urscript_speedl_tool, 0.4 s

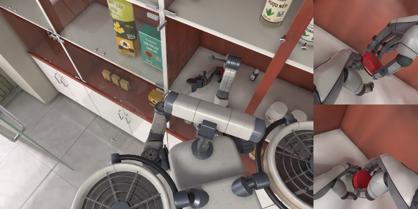R 307 1062 803, 1 100 2, 32 -2 95, 48, tips 20 8 125, 22 72 126, 4 72 126, -12 63 122, -27 87 110. L 325 1114 795, 96 23 -17, -17 1 -98, 42, tips 14 -16 123, 21 -73 125, 4 -73 124, -12 -76 121, -26 -84 109. Camera 2466, -5 87 49, 100 6 0

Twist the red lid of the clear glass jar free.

speedl(in_tool([-0.004, -0.003, 0.000, 0.01, 0.00, -0.73]), a=5) # right
rq_move(167) # right
set_thumb([0.014, 0.003, -0.001]) # right
set_index([0.001, 0.003, 0.003]) # right
set_middle([-0.001, 0.004, 0.003]) # right
set_ring([0.000, 0.000, 0.000]) # right
set_little([0.000, 0.000, 0.000]) # right
speedl(in_tool([0.000, 0.000, 0.000, 0.00, 0.00, 0.00]), a=5) # left
rq_move(184) # left
set_thumb([0.003, -0.001, -0.001]) # left
set_index([0.000, 0.000, 0.000]) # left
set_middle([-0.001, -0.002, 0.002]) # left
set_ring([0.000, 0.000, 0.000]) # left
set_little([0.000, 0.000, 0.000]) # left
